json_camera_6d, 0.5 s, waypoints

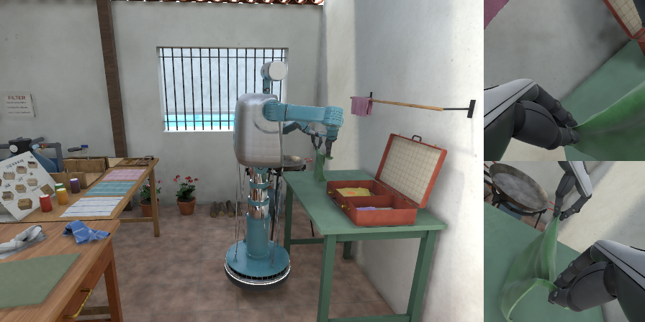R 547 -44 1804, 2 96 29, 34 -28 90, 0, tips 18 37 125, 21 52 126, 8 51 127. L 529 -99 1995, 17 94 29, -98 19 -6, 0, tips 16 -37 126, 22 -52 126, 5 -52 126. Base. Camera 682, 0 -96 -27
{"right": {"position": [0.547, -0.044, 1.804], "rotation": [-0.941, -0.084, 0.328, 0.338, -0.283, 0.898], "gripper": 0.000, "thumb": [0.018, 0.037, 0.125], "index": [0.021, 0.052, 0.126], "middle": [0.008, 0.051, 0.127]}, "left": {"position": [0.529, -0.099, 1.995], "rotation": [0.115, 0.268, -0.956, -0.979, 0.192, -0.064], "gripper": 0.000, "thumb": [0.016, -0.037, 0.126], "index": [0.022, -0.052, 0.126], "middle": [0.005, -0.052, 0.126]}, "base": [0.000, 0.000, 0.000]}

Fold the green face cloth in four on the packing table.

{"right": {"position": [0.575, -0.092, 1.796], "rotation": [-0.983, -0.052, 0.179, 0.186, -0.268, 0.945], "gripper": 0.000, "thumb": [0.018, 0.070, 0.111], "index": [0.020, 0.034, 0.117], "middle": [0.005, 0.039, 0.120]}, "left": {"position": [0.561, -0.147, 1.991], "rotation": [0.098, 0.268, -0.958, -0.981, 0.188, -0.048], "gripper": 0.000, "thumb": [0.019, -0.070, 0.111], "index": [0.019, -0.032, 0.116], "middle": [0.005, -0.041, 0.120]}, "base": [0.000, 0.000, 0.001]}
